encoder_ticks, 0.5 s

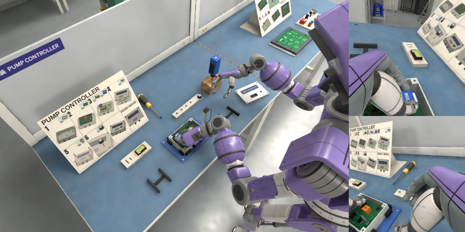R joints 30 27 0 110 63 -72 23, 483 -149 161, -6 70 -71, 100 9 0, 40, tips 15 19 124, 21 74 125, 4 74 125, -12 75 122. L joints 39 7 -42 91 -36 -89 134, 547 104 50, 68 -11 -72, -16 -99 -1, 11, tips 17 -29 124, 15 -65 125, 7 -44 67, -10 -41 60. Torso joints 476. Base. Camera 214 596 1006, 35 -48 -80, -82 -57 -2
2395,2357,2053,3297,2766,1227,2314,40,15,19,124,21,74,125,4,74,125,-12,75,122,2490,2130,1570,3086,1636,1041,3569,11,17,-29,124,15,-65,125,7,-44,67,-10,-41,60,476,0,0,2048

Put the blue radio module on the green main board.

2395,2357,2052,3296,2766,1227,2314,40,15,19,124,21,75,125,4,74,125,-12,75,122,2487,2129,1573,3079,1639,1048,3572,0,17,-33,123,15,-61,124,7,-44,68,-10,-41,60,476,0,0,2048
